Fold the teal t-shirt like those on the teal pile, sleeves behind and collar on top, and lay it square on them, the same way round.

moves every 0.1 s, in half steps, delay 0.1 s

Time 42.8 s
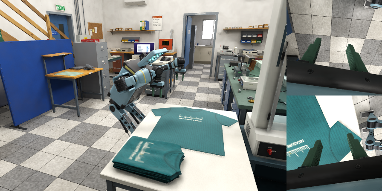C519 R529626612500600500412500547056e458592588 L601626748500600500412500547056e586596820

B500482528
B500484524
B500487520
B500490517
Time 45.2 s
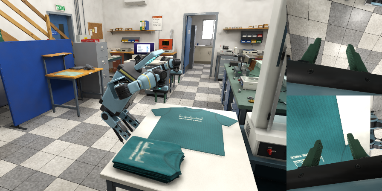C519 R531626577500600500406500535056e464592543 L585626721500600500406500535056e562596790

B505461500
B505460500
B505460500
B505461500
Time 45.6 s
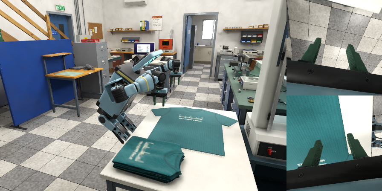C519 R527626560500600500406500535056e461592527 L581626704500600500406500535056e558596773

B505462499
B504463499
B504464500
B504465500
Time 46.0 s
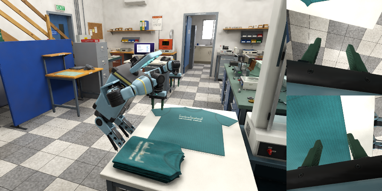C519 R523626544500600500406500535056e456592511 L577626688500600500406500535056e554596757

B504467500
B504469499
B504471499
B504473500
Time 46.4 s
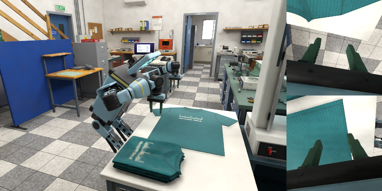C519 R520626529500600500407500535056e453592496 L574626673500600500406500535056e551596742

B503476500
B502479500
B502482500
B502485500
